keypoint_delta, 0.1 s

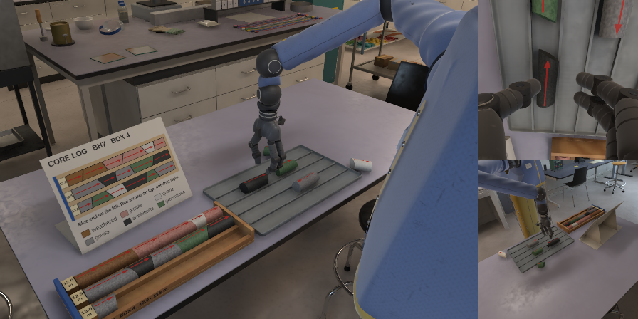R 92 746 1235, -2 100 0, 65 1 -76, 48, tips 0 -36 176, 15 34 178, -15 34 178. Base. Camera 857, 0 51 86, 100 0 0

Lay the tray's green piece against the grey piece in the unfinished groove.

R538502551499499504505499498t500500500i500500500m500500500 B500500500
